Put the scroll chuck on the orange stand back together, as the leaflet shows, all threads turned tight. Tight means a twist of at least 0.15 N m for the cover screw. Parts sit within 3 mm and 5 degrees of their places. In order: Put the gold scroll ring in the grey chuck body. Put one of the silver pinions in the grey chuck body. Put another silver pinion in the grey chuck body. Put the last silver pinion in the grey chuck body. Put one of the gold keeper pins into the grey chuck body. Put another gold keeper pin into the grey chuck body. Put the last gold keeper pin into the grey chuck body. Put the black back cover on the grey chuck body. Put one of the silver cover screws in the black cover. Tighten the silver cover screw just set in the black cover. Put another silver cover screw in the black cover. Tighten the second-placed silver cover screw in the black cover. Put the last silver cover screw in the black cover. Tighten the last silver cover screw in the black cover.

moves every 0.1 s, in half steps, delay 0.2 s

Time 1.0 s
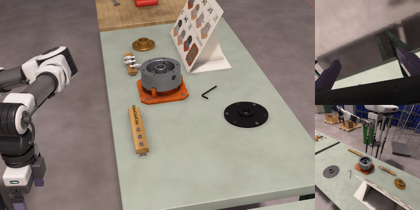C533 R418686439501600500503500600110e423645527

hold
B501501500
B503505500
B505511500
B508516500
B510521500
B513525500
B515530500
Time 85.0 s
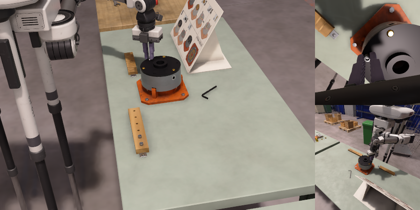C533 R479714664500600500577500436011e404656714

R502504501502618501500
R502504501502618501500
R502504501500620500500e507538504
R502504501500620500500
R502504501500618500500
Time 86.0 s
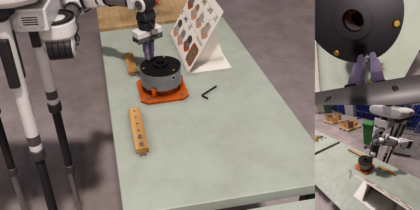C533 R479714664500600501407500463011e406667716

R501504498500618500500e496488500
R500504500500618500500
R500504500501620503500
R500504500501620503500e503496499
R500504500500618500500e499488497
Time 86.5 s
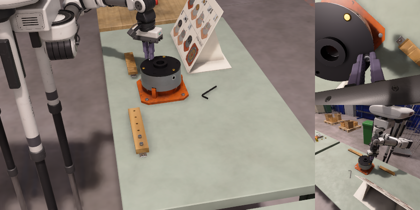C533 R479715664500600501425500566012e406669716

R500504500500618500500
R500504500502612501510
R500504500502572501507
hold
hold
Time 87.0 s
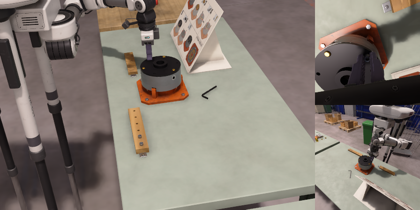C533 R479715664500600501511499599011e406670716

hold
R500500500
R500498500500494500500
R500498500500452500500
R500500500498408499500
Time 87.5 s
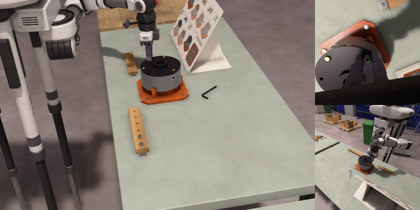C533 R479715664500600501510499600019e407670716

R500500500498388499500
R500498500500384500500
R500498500500382500500
R500500500500382500500
R500500500500382500500
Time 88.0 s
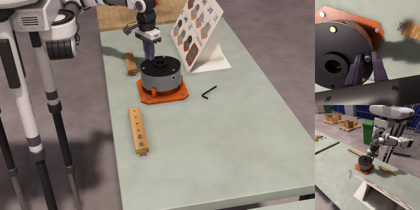C533 R479715664500600501416499555019e405663715

R500498500500382500500
R500498500499382497500
R500500500499382497500
R500500500500382500500
R500498500500382500500
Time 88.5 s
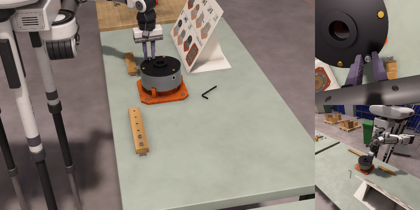C533 R479715664500600501408500461019e404654714

R501498498498384499500
R500498500498384499500e495470490
R500500500500382500500e498494499
R500500500500382500500
R500500500501382498500e500500500
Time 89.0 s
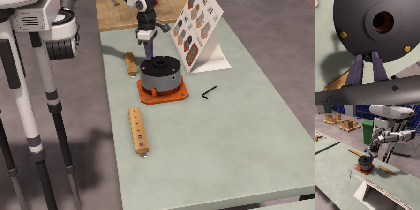C533 R479714664499600500503500400019e403646711

R500498500501382498500e500502500
R500498500500382500500e500502500
R500500500500382500500e499502502
R500500500500384500500e497496501
R500498500500384500500e498504503
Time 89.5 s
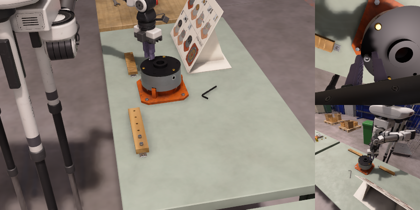C533 R479714664500600501585501448019e403646711

R500498500500382500500e498496499
R500500500500390500482
R500500500500430500500
hold
R500500500500496500500
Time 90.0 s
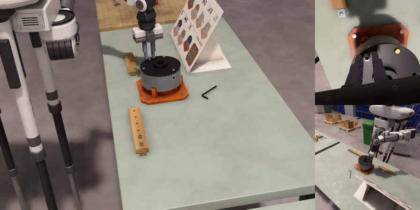C533 R479714664500600500592500538019e402643710

hold
hold
R502500501500510500500
R502500501500550500500
R502500501500592500500
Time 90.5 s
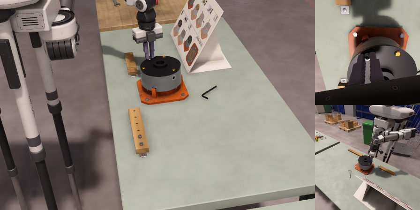C533 R479714664500600500593500538011e402643710

R502500501500612500500
R502500501500618500500
R502500501500620500500e506546513
R502500501500620500500
R503500502500618500500
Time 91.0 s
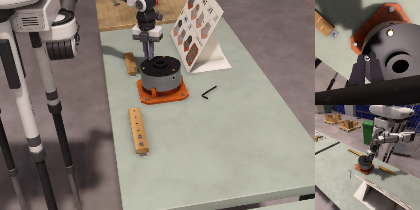C533 R479714664499600500583501445011e403652713

R503500502500618500500
R503500502500618500500
R503500502498620499500
R504500500498620499500
R504500500501618498500
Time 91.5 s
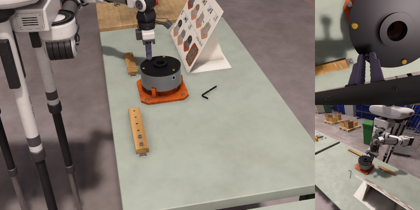C533 R479714664499600500489500401011e405662715

R503500499501618498500
R503500499500620500500e501512503
R503500499500620500500e500498500
R503500499500620500500
R503500499500620500500
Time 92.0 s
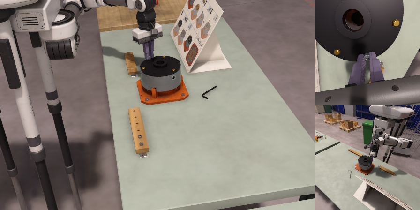C533 R479714664500600501407500463011e406666716

R501500498500618500500e498492499
R501500498500618500500e499484497
R501500498499618502500
R500500500499618502500e504516500
R500500500500618500500e499490497
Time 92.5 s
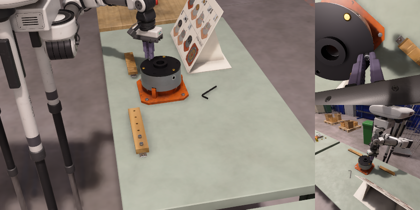C533 R479714664500600501425500566011e406667716

R500500500500618500500
R500500500502610501510
R500500500502570501508
R500500500500526500500
hold
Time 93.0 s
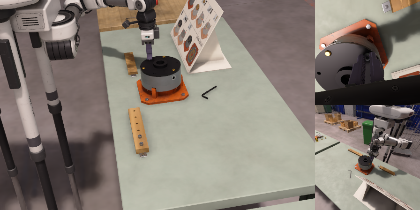C533 R479714664500600501510499600019e407669716

hold
hold
hold
hold
R500500500500452500500
R500500500500404500500
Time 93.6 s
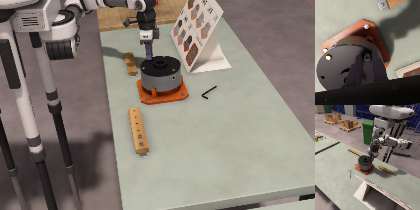C533 R479714664500600500512500599019e407669716

R500500500500384500500e489460498
R500500500500382500500
R500500500500382500500
R500500500499382497500
R500500500499382497500
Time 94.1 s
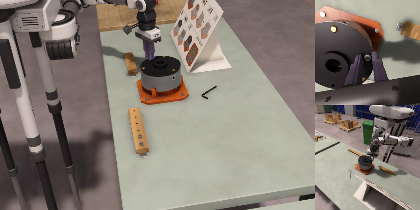C533 R479714664499600501423499564019e405661715

R498500499500382500500
R500500500500382500500
R500500500498384499500
R500500500498384499500
R500500500500382500500
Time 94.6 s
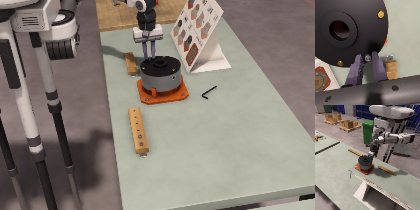C533 R479714664500600501408500461019e403651713

R500500500500382500500e497468489
R500498500500382500500e497498501
R500498500501382498500
R500500500501382498500e501508503
R500500500500382500500e498506503
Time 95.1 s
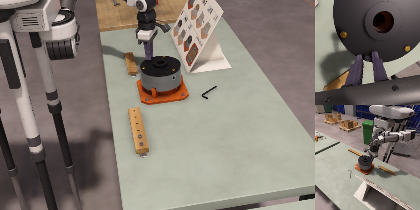C533 R479714664499600501493501400019e403645711

R500500500498384499500e499496497
R500500500501384498500e500500500
R498500499500382500500
R500500500500382500500e501506503
R500500500500382500500e500502500
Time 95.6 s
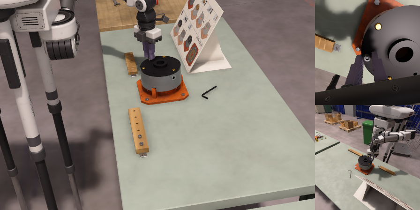C533 R479714664500600500590500457019e403645711

R501502498500382500500e500498500
R500500500500390500482e500502500
R500500500500432500500
R499500502500474500500
hold
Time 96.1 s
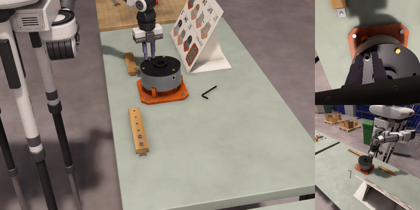C533 R479714664500600500593500538019e403646711

R500500500
hold
R503500499500508500500
R502500501500550500500
R502500501500594500500
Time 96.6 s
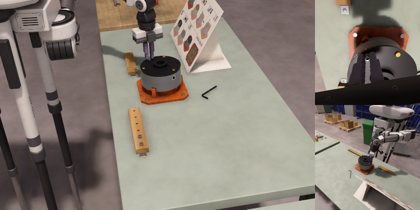C533 R479714664500600500592500538011e403646711

R502500501500614500500e506544513
R502500501500616500500
R502500501500618500500
R502500501500618500500
R502500501500618500500
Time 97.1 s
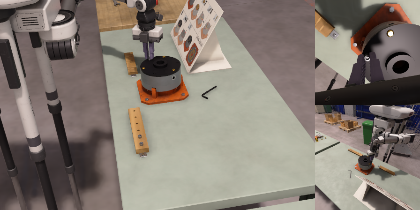C533 R479714664499600500583501444011e404655714

R502500501500618500500
R502500501500618500500
R502500501500618500500
R502500501500618500500e507536504
R502500501500618500500
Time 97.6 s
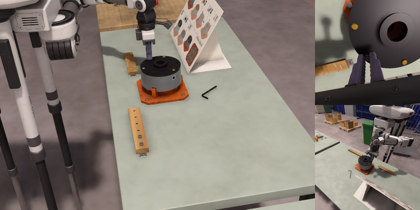C533 R479714664499600501489501401011e405664715

R502500501500620500500e503504499
R502500501500620500500e498490499
R502500501500618500500
R502500501500618500500
R502500501500618500500e498492499
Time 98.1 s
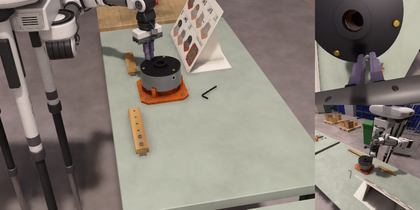C533 R479714664500600501407500464011e406667716

R502500501502618501500
R502500501502616501500
R500500500500616500500e503510499
R500500500500618500500e497484498
R500500500500618500500
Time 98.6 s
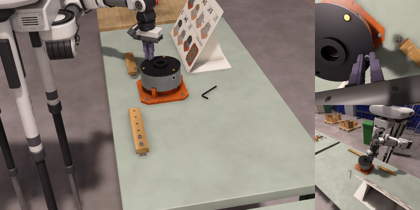C533 R479714664500600500425500566011e406669716

R500500500502618501500
R500500500502610501510
R500500500500570500508
R500500500500526500500
hold
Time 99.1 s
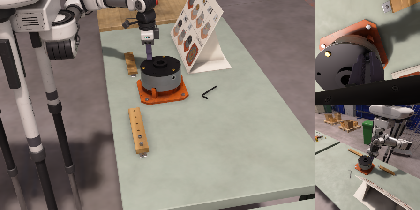C533 R479714664500600500510500600018e407671716

R500500500500492500500
R500500500500450500500
R500500500500408500500
R500500500500386500500
R500500500500382500500
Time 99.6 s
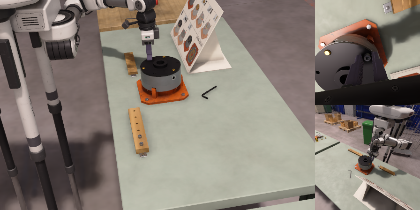C533 R479714664500600501477499597019e406669716

R500500500500382500500
R500500500500382500500
R500500500501382498500
R500500500499384497500
R500500500498384499500
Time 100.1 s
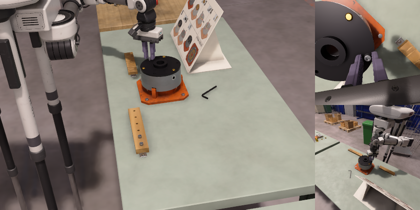C533 R479714664500600501401500514019e405660715

R500500500498382499500
R501500498500382500500
R501500498500382500500
R500500500500382500500
R500500500501384498500
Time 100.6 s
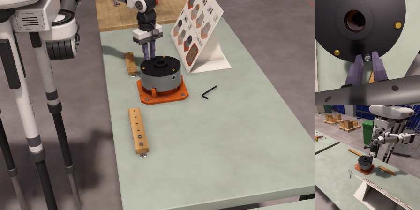C533 R479714664499600501433500425019e404651713

R500498500499384497500e495490497
R500500500498382499500
R500500500500382500500e497496501
R500500500500382500500e499504502
R500500500500382500500e497498501
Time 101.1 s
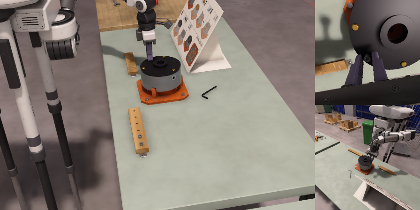C533 R479714664500600500545501411019e403645711

R499500502500382500500e499506502
R500500500500382500500
R500500500500384500500e500498500
R500500500500384500500e502502501
R500500500501390498481
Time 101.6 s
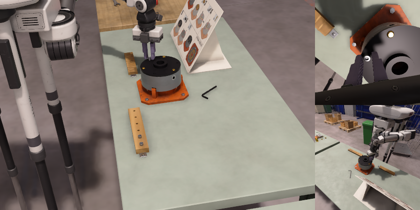C533 R479714664500600500599500488019e403645711

R500500500500430500500
R500500500500474500500e501496498
hold
R500500500
hold
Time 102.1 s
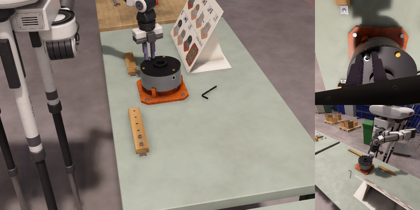C533 R479714664500600500592500540011e403644711

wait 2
R502500501500548500500
R502500501500598500500
R502500501500616500500
R502500501500618500500
R502500501500618500500e505542510
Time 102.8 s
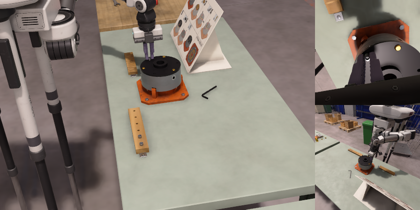C533 R479714664500600500600500495011e403649712

R502500501500618500500
R502500501500618500500
R502498501500618500500
R502498501500618500500
R502498501500618500500
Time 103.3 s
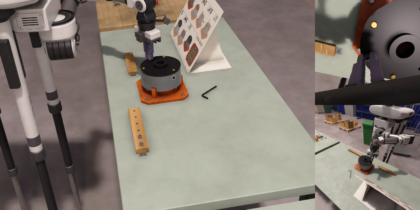C533 R479715664499600500542501409011e404659715

R502498501500618500500
R502498501500620500500e510538504
R502498501500620500500
R503498499500618500500e502506501
R503498499500618500500e498486499
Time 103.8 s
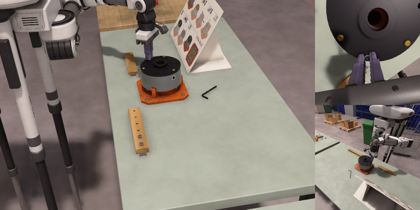C533 R479715664499600501439500421011e406668716

R503498499500618500500
R502498501500618500500
R501498498500618500500e498490499
R501498498500620500500
R500498500500620500500
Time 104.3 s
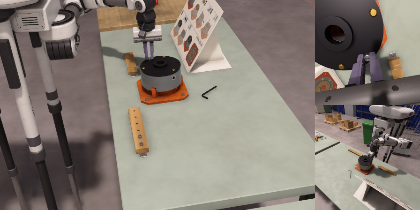C533 R479715664500600501401500517011e406667716

R500498500502618501500e504510500
R500498500502618501500e498482499
R500498500502618501500
R500498500500610500510e503508499
R500498500500568500508
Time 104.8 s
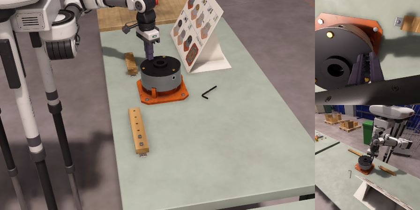C533 R479715664500600501471500596011e406667716

R500498500502524501500
hold
R500500500500492500500
R500500500498452499500
R500500500500408500500
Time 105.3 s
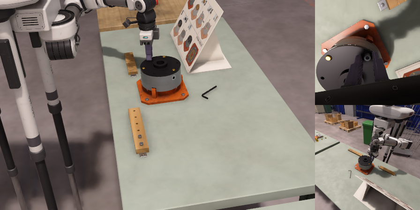C533 R479714664500600501511499599019e406668716

R500500500500386500500
R500500500500382500500
R500500500498382499500
R500500500498384499500
R500500500500384500500
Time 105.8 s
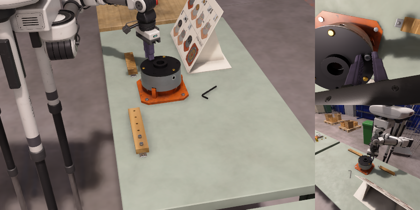C533 R479714664500600501423499563019e405661715

R500500500500382500500
R500500500500382500500
R500500500500382500500
R500500500501382498500
R500500500499382497500
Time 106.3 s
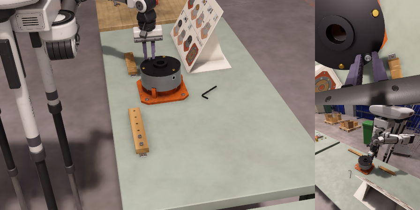C533 R479714664499600501404500471019e404652713

R498498499499384497500
R498498499500384500500e500496500
R500500500500382500500
R503502499498382499500e500502500
R500500500500382500500e499504502
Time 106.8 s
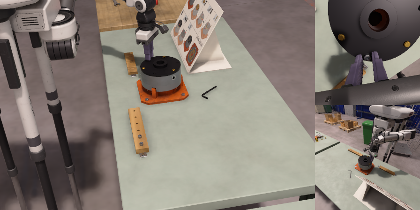C533 R479714664500600501481501402019e403646711

R500500500500382500500e500500500
R500500500500382500500e499504502
R500500500500382500500e498496499
R500500500501382498500e501506503
R500500500501382498500e500498500
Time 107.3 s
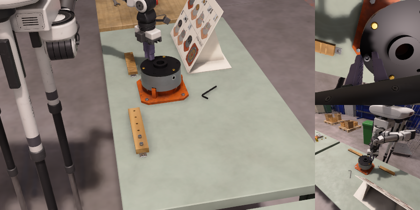C533 R479714664500600500579500438019e403646711

R500500500500384500500e498486496
R500500500500392500481e500500500
R500500500500430500500
hold
R500500500500496500500
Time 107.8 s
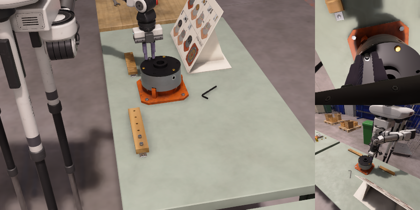C533 R479714664500600501594500535019e403646711

hold
hold
R502500501500508500500
R502500501500546500500e502524508
R502500501500588500500
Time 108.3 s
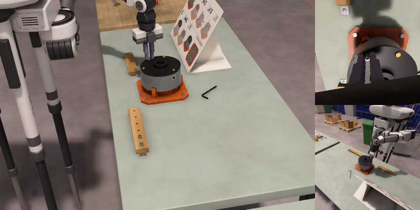C533 R479714664500600501592500539011e403646711

R502500501500610500500
R502500501500614500500
R502500501500614500500
R502500501500616500500
R502500501500616500500
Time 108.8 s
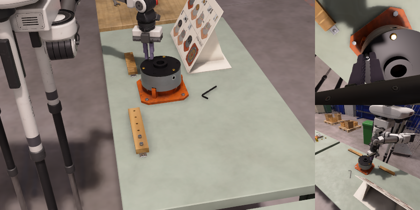C533 R479715664499600500591501458011e404655714

R502500501500614500500e507542507
R502500501500614500500
R502500501500614500500
R502500501500614500500
R502500501500614500500
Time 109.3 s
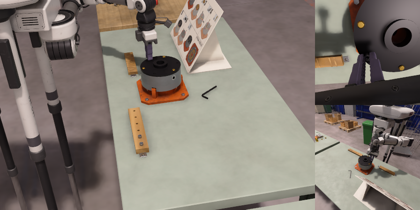C533 R479715664499600501508501400011e405664715

R502500501500614500500
R503500499500616500500e500496500
R503500499500616500500e498488499
R503500499500614500500
R502500501500612500500
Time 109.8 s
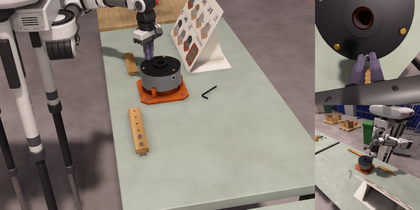C533 R479715664500600501412500452011e406667716

R503500499500614500500e501490498
R501500498500614500500
R501500498500608500500
R500500500500588500500
R500500500500568500500
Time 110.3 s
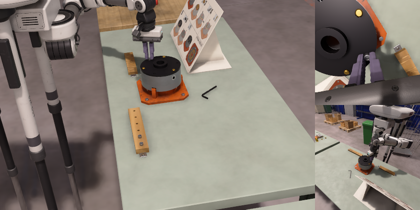C533 R479715664500600501410500543011e406669716

R500500500502556501500e500490500
R500500500502554501500e497468498
R500500500500554500500
R500500500500556500500
R500500500500556500500
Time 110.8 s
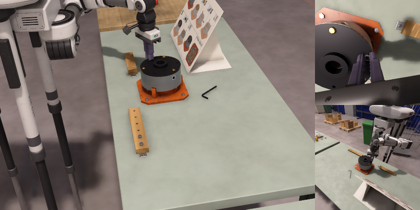C533 R479715664500600501449499586011e406667716

R500500500502552501500
R500500500502534501500
hold
hold
R500500500500500500512
